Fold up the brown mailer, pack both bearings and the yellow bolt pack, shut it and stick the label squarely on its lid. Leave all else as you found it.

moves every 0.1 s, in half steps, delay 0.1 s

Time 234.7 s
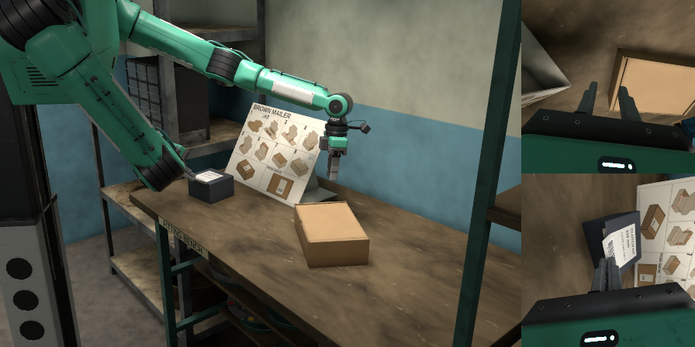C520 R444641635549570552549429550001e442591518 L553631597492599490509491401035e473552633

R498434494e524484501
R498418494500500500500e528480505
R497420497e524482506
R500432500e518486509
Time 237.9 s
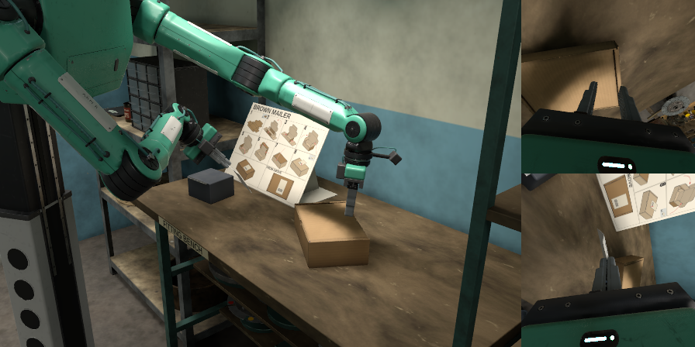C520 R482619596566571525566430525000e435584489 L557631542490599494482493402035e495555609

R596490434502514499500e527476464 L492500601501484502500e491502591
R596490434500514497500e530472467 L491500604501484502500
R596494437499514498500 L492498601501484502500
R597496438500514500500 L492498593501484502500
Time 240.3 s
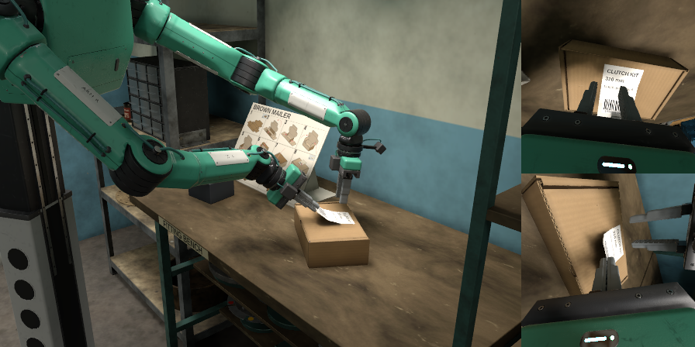C520 R538639558579561508561421506000e439580482 L557639562488599497510498401035e492559619

R490522501500500494500 L499540483503500500500
R493512501500500497500 L497530497503500500500
L497516500501502502500
L498506501501500502500
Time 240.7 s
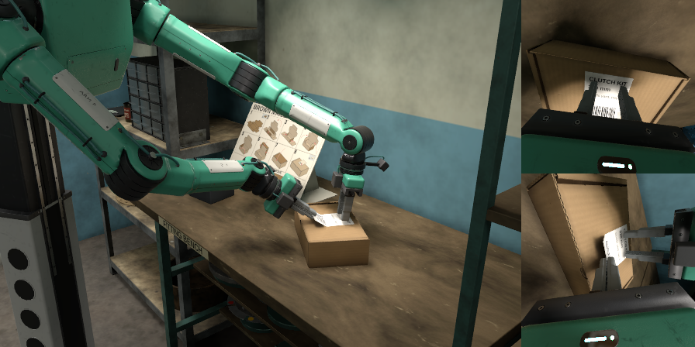C520 R537642558581558508558419505000e437582483 L557646560487599498510500400035e492560611

hold
hold
R500498500500500503514
R504494502
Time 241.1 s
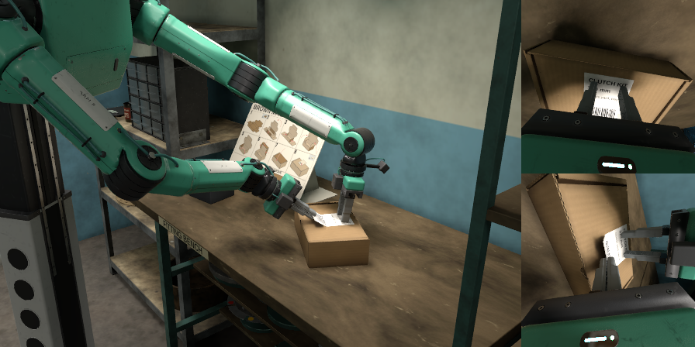C520 R537642558581558508558418505000e437582484 L557646560486599499510500400035e492560610

R504492502
R497492500
R477492498
R454492495500500500486e487510469
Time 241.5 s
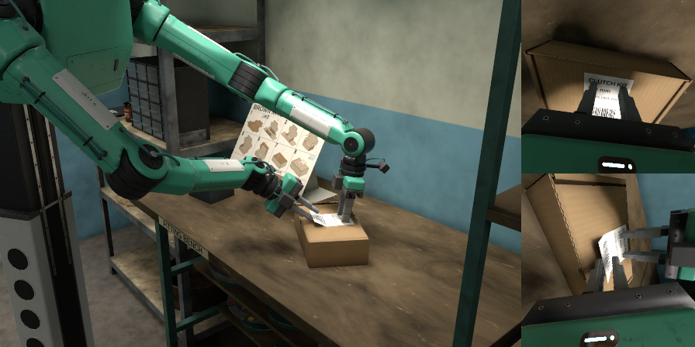C520 R538641558581559508559419505014e437582482 L557646560486599499510500400035e492560610

R435502492e477518464 Le505494490
R430518491e468522472
R456534495
R492542499
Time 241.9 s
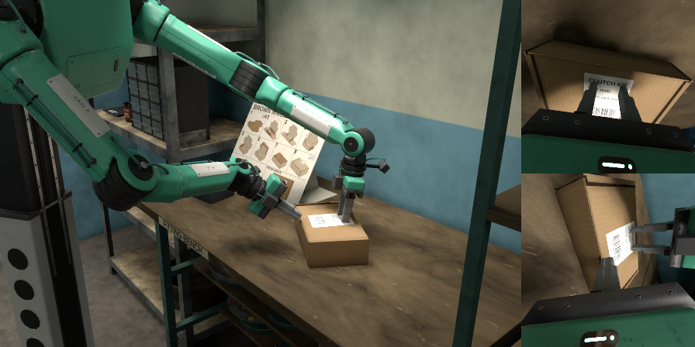C520 R525644557581559508559419505000e431586477 L557646560486599499510500400035e492559610

R508536501
R508522501 L494502500
R503510500 L483502499
L469502497
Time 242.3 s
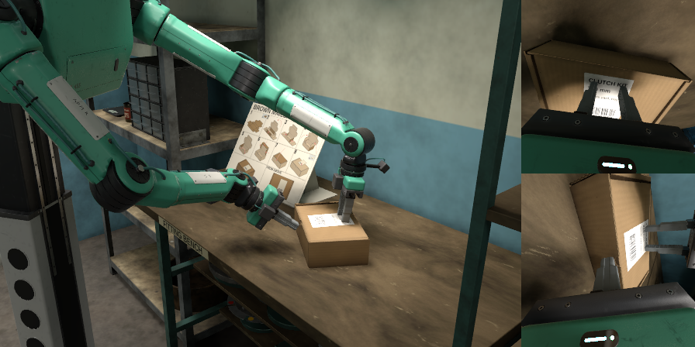C520 R526651557581559507558419505000e431587481 L557646560486599499510500400035e492560611

R496498498 L456502498
L449502496
L446502496
L445502494
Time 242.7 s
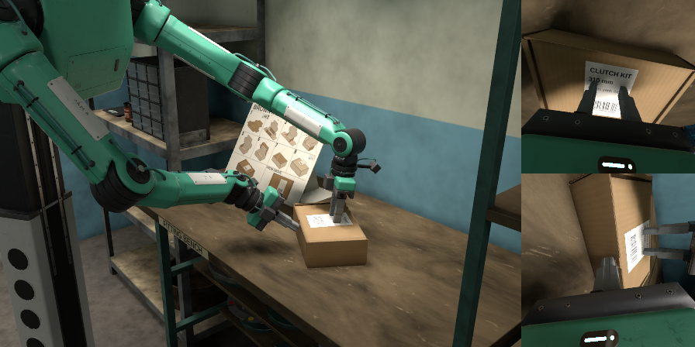C520 R526651557581559507559419505000e431587480 L549646559487599499510500400035e489562620

L448502494
L448500494
L448500494
L451500495
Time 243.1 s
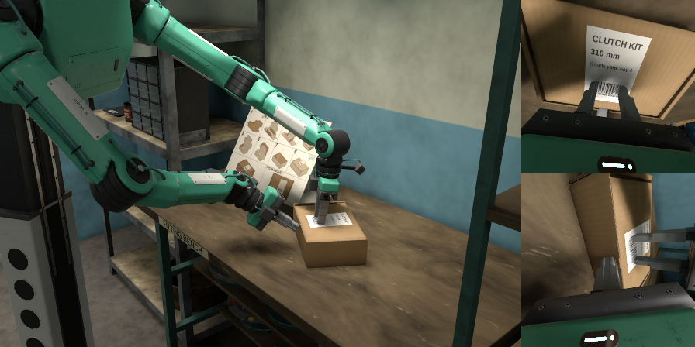C520 R526651557581559507559419505000e431587480 L537646558487599499510500400035e486565627

L462500495
R496494498 L471494496
R478482495501498507500 L483474499499500498500
R459470485502498514500 L496448501496500495540e508478525
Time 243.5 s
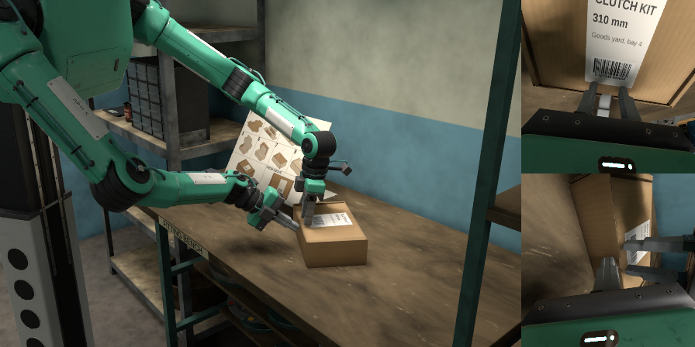C520 R525650557580559508559420505000e431587478 L530646558486599499510500400035e484566631

R454456458503500519500 L500426513496500493540
R463444432503500519540 L500418531498500494540
R476442416503500519540 L500426552498500494540
R485444411501500520540e509460406 L503436568496500495524
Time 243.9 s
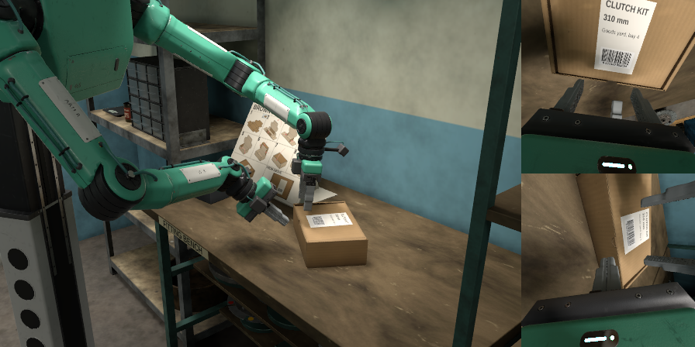C520 R516639544570571509571429504032e429583460 L531629564492600496510497401106e485559643

R490446411501498520540e512452409 L503444578496500495500
R492446410503498519540e506450414 L505448583498500494500
R493450414503500519539 L504454576498500494500
R492454423503500519500 L502458567498500494500
